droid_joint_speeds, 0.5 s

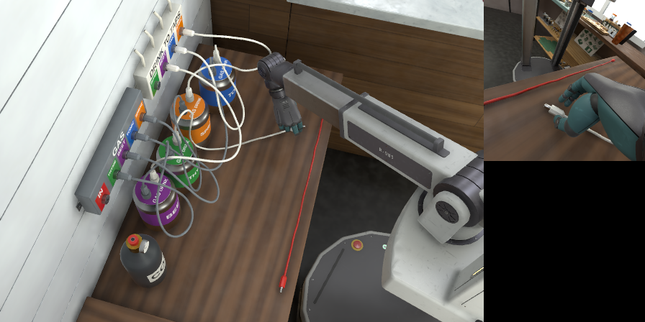R joints 20 72 215 3 -108 -154, 551 -203 792, -12 -19 -97, -74 67 -4, 27, tips 15 26 122, 23 68 123, 7 68 123, -9 31 78, -18 32 70. Torso joints 709. Base. Camera 226 662 2155, 26 -42 -87, -85 -53 0

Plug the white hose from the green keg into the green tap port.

[0.01, -0.04, 0.011, -0.01, 0.04, -0.01, 0.70, 0.000, 0.000, 0.000, 0.000, 0.000, 0.000, 0.000, 0.000, 0.000, 0.000, 0.000, 0.000, 0.000, 0.000, 0.000, 0.000, 0.000, 0.000, 0.000]
